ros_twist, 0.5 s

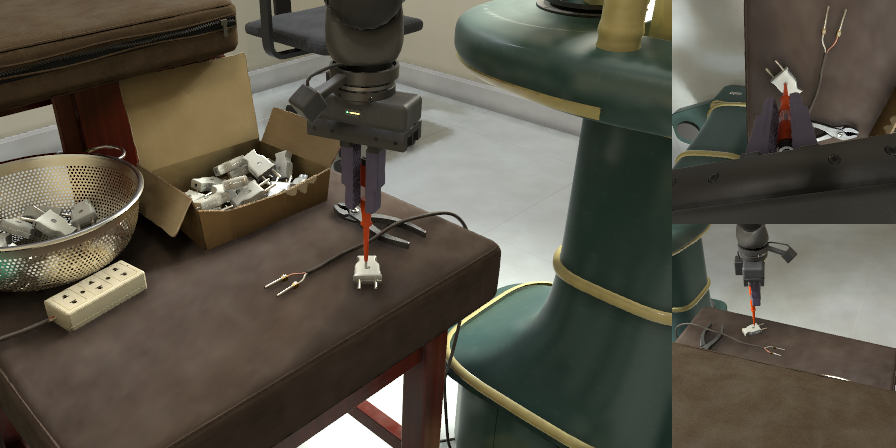R 77 405 111, 0 1 -100, 94 33 1, 14. Camera -411 885 464, 65 -58 -49, -68 -74 -2

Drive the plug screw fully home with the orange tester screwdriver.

twist: {linear: {x: -0.001, y: -0.001, z: -0.002}, angular: {x: 0.00, y: 0.00, z: 0.00}}
gripper: {position: 0.005}
